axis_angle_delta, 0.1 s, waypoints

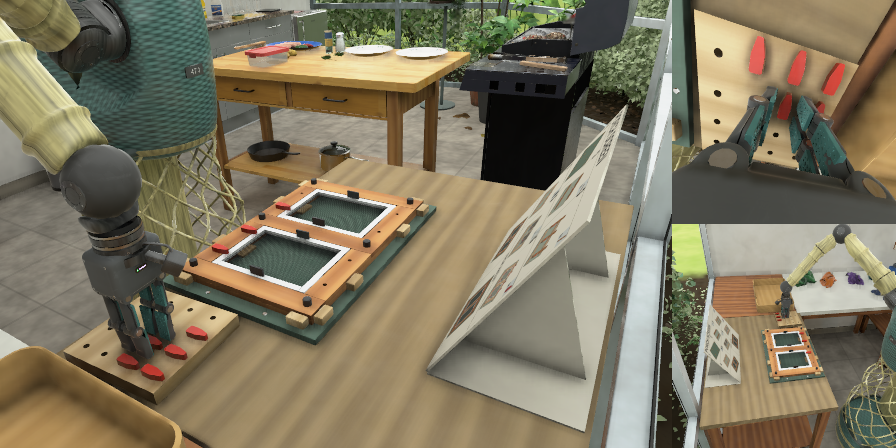R 645 -614 43, -1 0 -100, 1 -100 0, 28. Base. Camera 1162 -937 493, -46 75 -48, 87 49 -5

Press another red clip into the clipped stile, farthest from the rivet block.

position: 0.0 0.0 0.0; rotation: -0.02 0.41 0.91 0.5; gripper: 0.0
base: 0.0 0.0 0.0
